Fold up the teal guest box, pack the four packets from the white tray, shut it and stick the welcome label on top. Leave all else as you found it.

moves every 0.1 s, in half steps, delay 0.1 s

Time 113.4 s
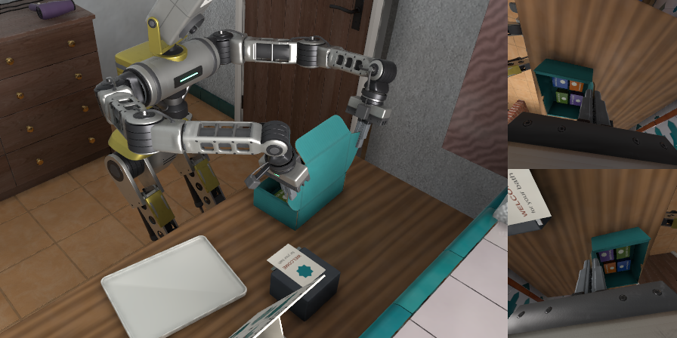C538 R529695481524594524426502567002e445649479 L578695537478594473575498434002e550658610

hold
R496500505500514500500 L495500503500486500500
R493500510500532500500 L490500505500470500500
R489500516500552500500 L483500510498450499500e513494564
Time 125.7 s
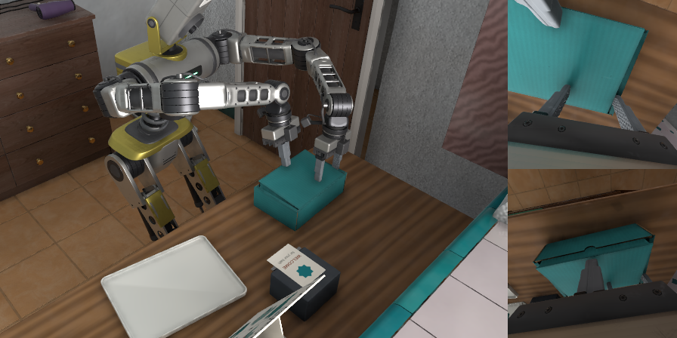C538 R529710530519597482567500574000e463639498 L558713527498600496567505574079e545654599

R502536499
R502522499 L501524502499500502500
hold
hold
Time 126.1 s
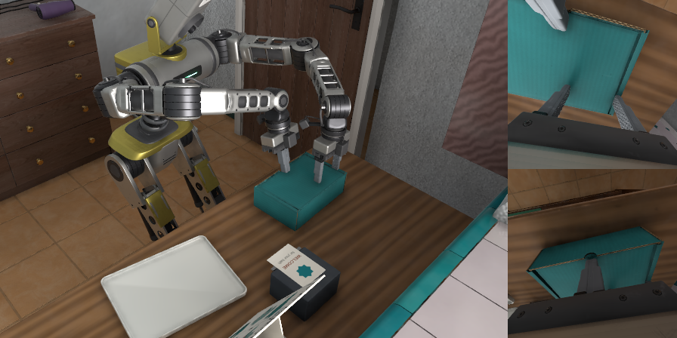C538 R529713530520596482567500574000e464640498 L558713527500600497567502574079e545654599

R494494492 L500500500498498506500
R484470483 L502474501
R477442472498496501500 L512444503496498505500
R473432465491490502513e460456486 L519426506492500506474
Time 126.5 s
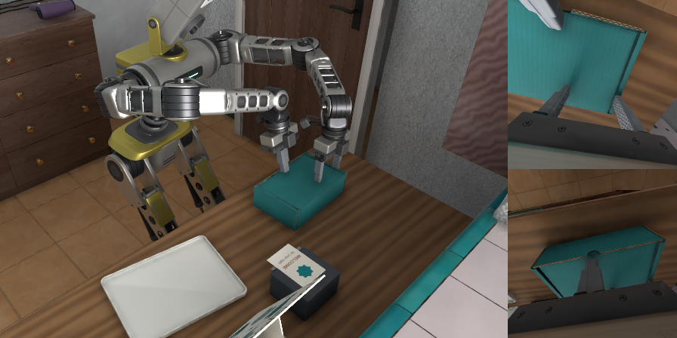C538 R527709528519597483567500574000e460637495 L559710527498600497566504575079e544652599

R479448452482482503500 L526434505492500506500
R483472437474472505540 L529444506494500507460
R483484408462456510500 L524454503494500505500
R480488382449442512506 L520462504495500503476
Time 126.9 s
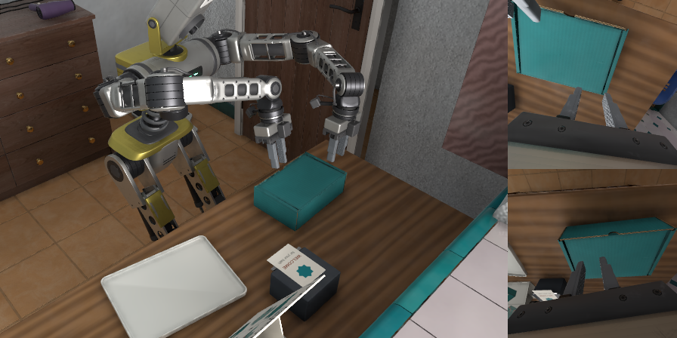C538 R523700516521593471552515584040e452631492 L564696528493599492566510574022e544648600

R478494369442434512500 L512478501
R478502367440432512500e437492465 L504494501499500502500
R480514369440432512500e433508458
R481524374440432512500e424546440
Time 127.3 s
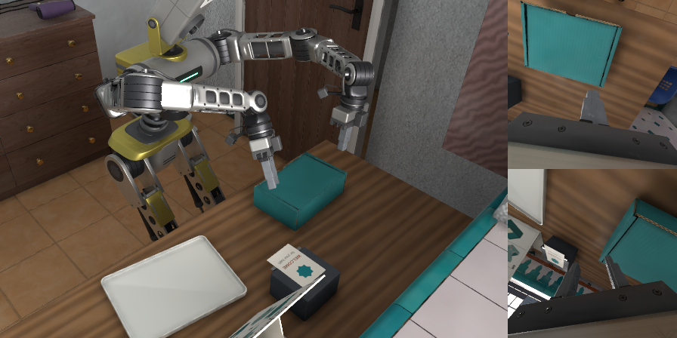C538 R518699487533577446507555583046e438630484 L566691528492599490566513574000e544647600

R483534378442434512500e416580432
R484538389447440512500e411588441
R487532415458454507500e426570462
R491522445472468504500e448550479
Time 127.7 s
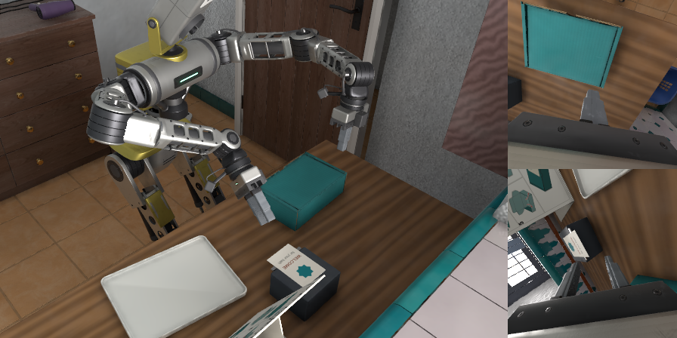C538 R514706462554558439468581549046e421646473 L566692528492599490566513574000e544647600

R497512474485484502500e474528490
R500504492
hold
R500498500500500500500
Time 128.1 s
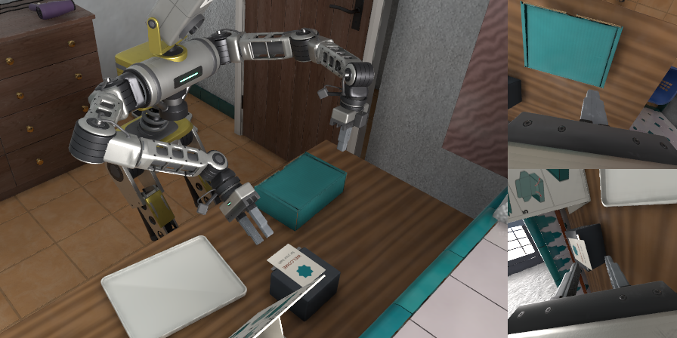C538 R513709457560553440463585537046e417650471 L566692528492599490566513574000e544647600

hold
R502500499
R514500489e507512498
R525502478e511520497
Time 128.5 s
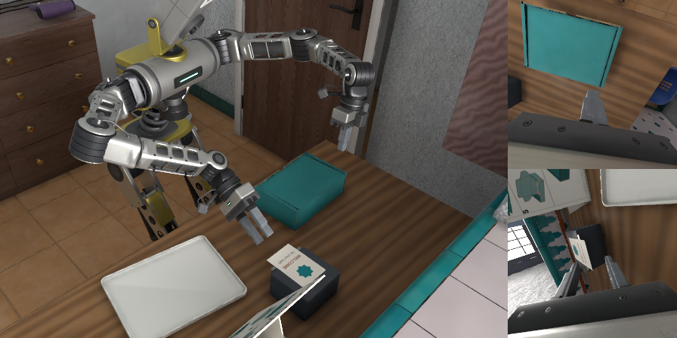C538 R514708457560553440462585537046e418651471 L566692528492599490566513574000e544647600

R532506470
R537506467
R534504468
R526504476500500500460
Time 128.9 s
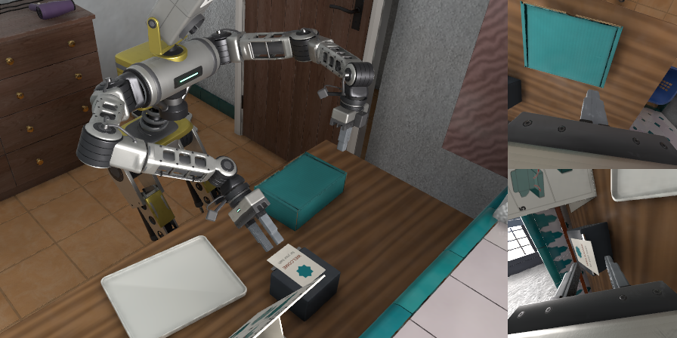C538 R521709450560553440462585537046e423653471 L566692528492599490566513574000e544647600

R514502487500500500460
R505500497500500500460
R500500500500500500487
hold
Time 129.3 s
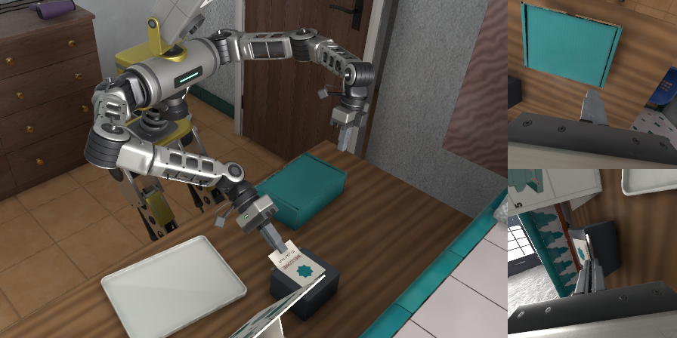C538 R524709448560553440463585537000e424653472 L566692528492599490566513574000e544647600

hold
R497502503
R494480505
R494452507
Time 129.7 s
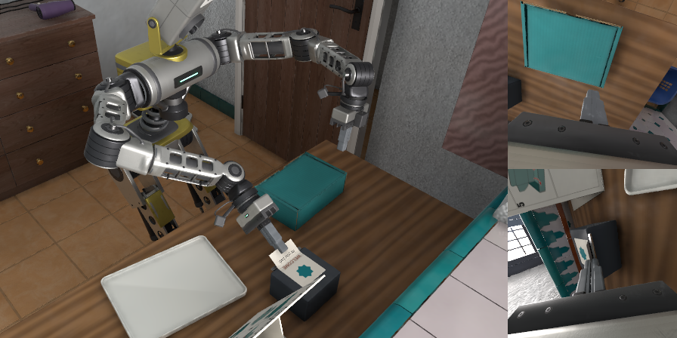C538 R524709448560553440463585537000e424652472 L566692528492599490566513574000e544647600

R494428515e482460505
R496424522e485454508
R501446538500498500500
R507470554
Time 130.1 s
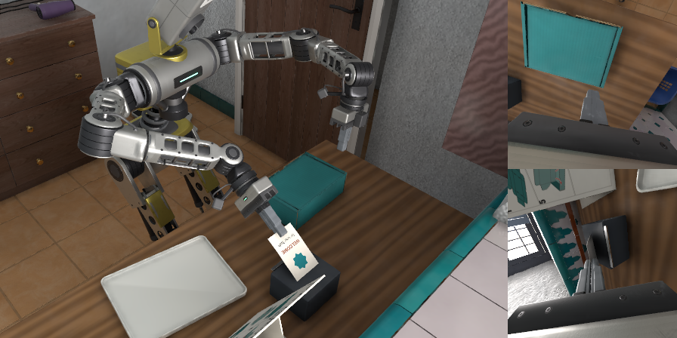C538 R522694452560553440462585537000e421645473 L566692528492599490566513574000e544647600

R515484586
R520488612500498500500
R521492627e566476525
R521496629500498500500e575476534
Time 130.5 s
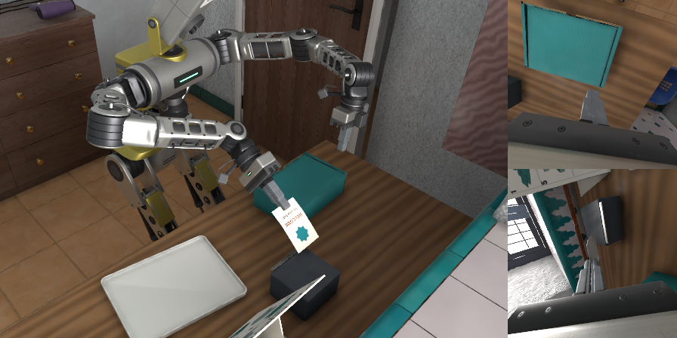C538 R526691472561553441462585537000e431641477 L566692528492599490566513574000e544647600

R522500631500498500500e582482540
R522506631e588488548
R521508629500498500500e590492557
R521510623500496500500e584498562
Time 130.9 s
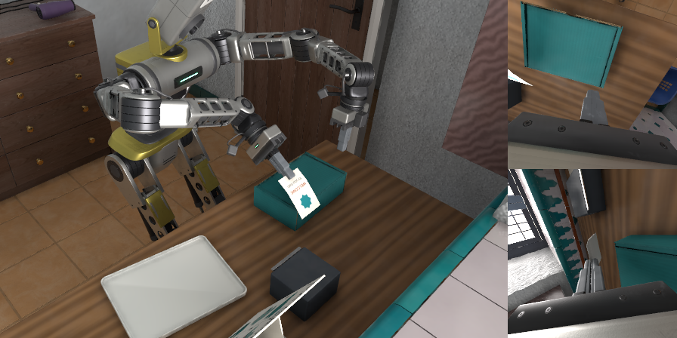C538 R531691500562553442461585536000e450638487 L566692528492599490566513574000e544647600

R516510596
R510508565
R505504533
hold
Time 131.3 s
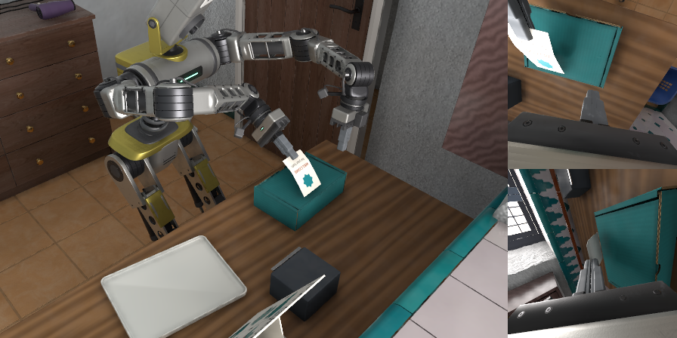C538 R534693519563553443461585536000e461638496 L566692528492599490566513574000e544647600

hold
hold
hold
hold
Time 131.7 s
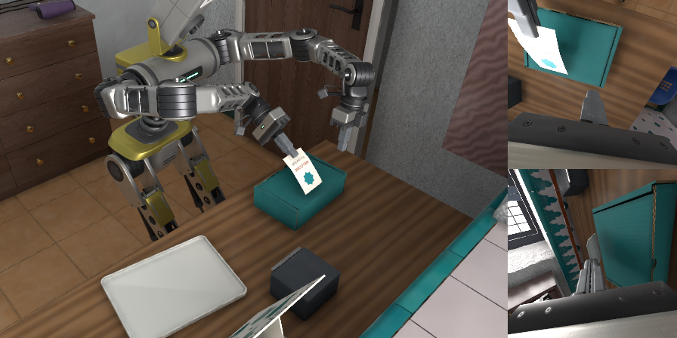C538 R534693519563553443461585536000e460638496 L566692528492599490566513574000e544647600

hold
R498498499
hold
R500500500
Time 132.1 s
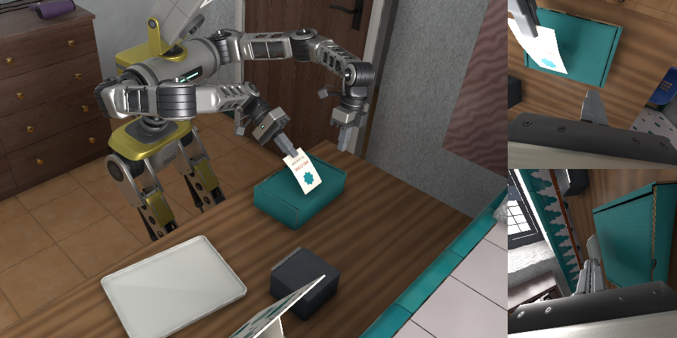C538 R534693519563553443461585536000e460638496 L566692528492599490566513574000e544647600

hold
R499504502 L497502497
R499518504 L481508480
R496534505 L459518461
R490544507 L437528438
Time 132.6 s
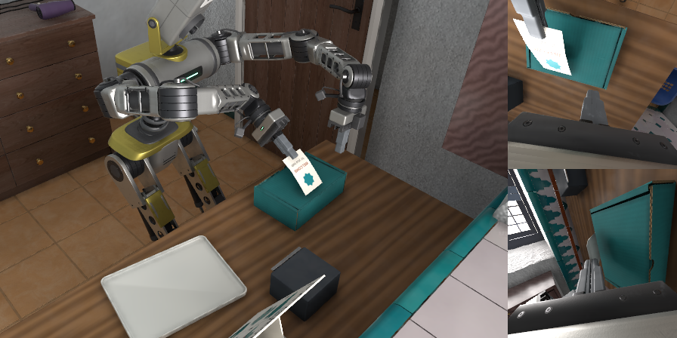C538 R533696520563553443461585536000e462640496 L562694524492599490566513574000e542648597

R484546512500498500500 L424536426502502499500
R483546516 L428544433
R486546513 L442550450e474516459
R490540512 L459550467
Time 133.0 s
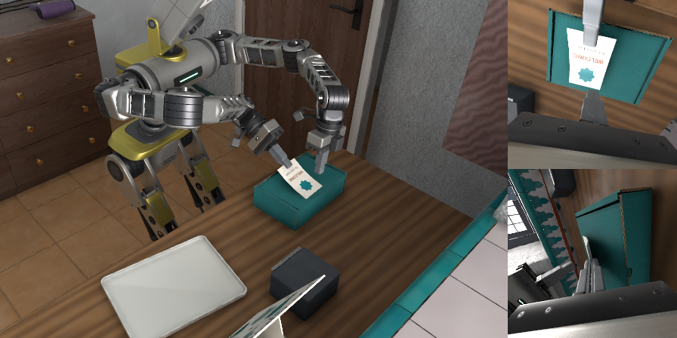C538 R530706523563553443461585535000e465645497 L547703510492599492567511574000e536651586

R492530506 L473550480
R494516505 L486550490
L497546497
L500528500
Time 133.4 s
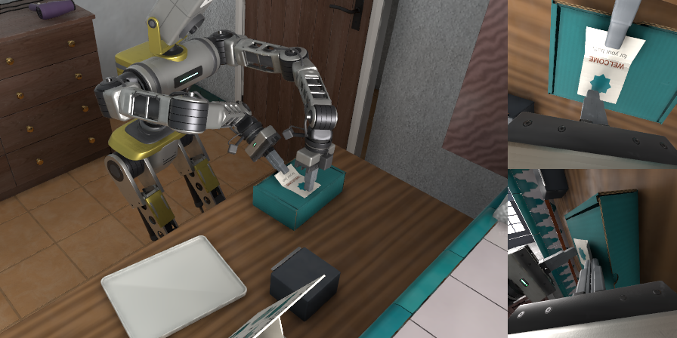C538 R529710524563553443461585535000e466648497 L543713508492599491567512574000e535656584

R500500500500500500514
hold
hold
hold
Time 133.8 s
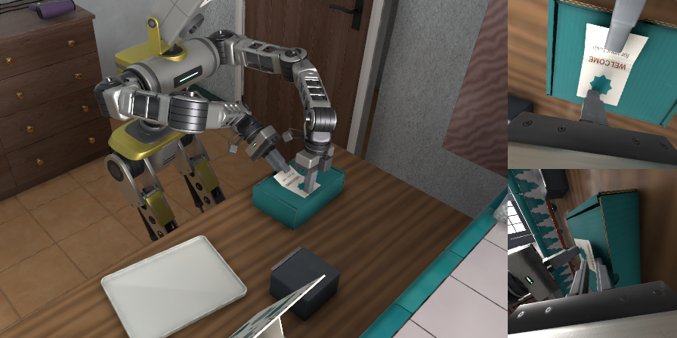C538 R529710524563552443461585535013e466648498 L543713508493599491567512574000e535656584

R497500503501500502500
R483498516
R467496526 L501510502
R458492523505500506500 L501496502
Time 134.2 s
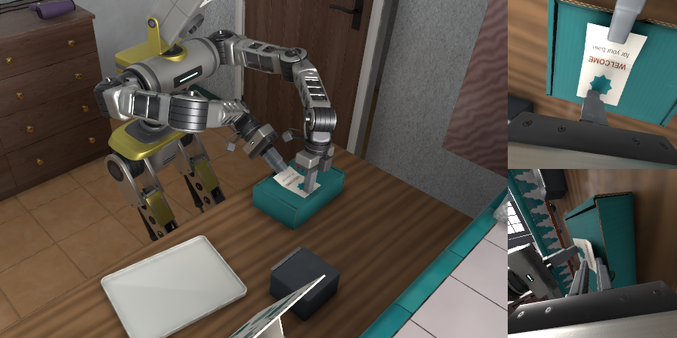C538 R525710527563553443460585535014e467648498 L543713508493599491567512574000e535656584

R450486513509500511503 L499480504
R435474494517500520500 L485478514
R421464477525502528512 L472490525
R411460464531502536500e393464425 L478516519
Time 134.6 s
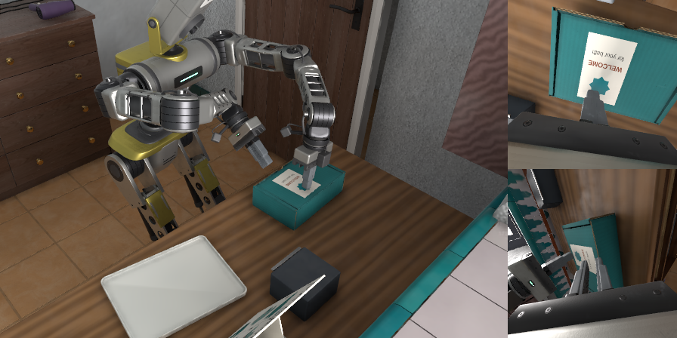C538 R511705526554568451450573545014e457643490 L540710511493599491567512574000e538653587

R408458457534500539522 L491532508
R414456444534500539500 L498526501
R423456430535500537511 L500510500
R437460417533500537500 L500494500
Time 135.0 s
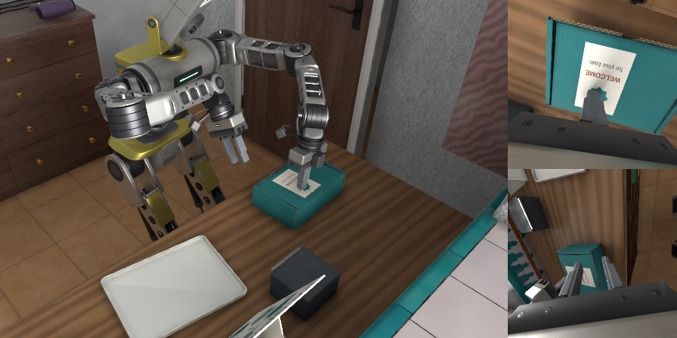C538 R493695515532590471433543560047e428640476 L539713512493599491567512574000e539654588

R450464415530500534509 L497480503
R464470431522500525500 L485478514
R474478453514500517504 L472492525
R488490476 L480516519
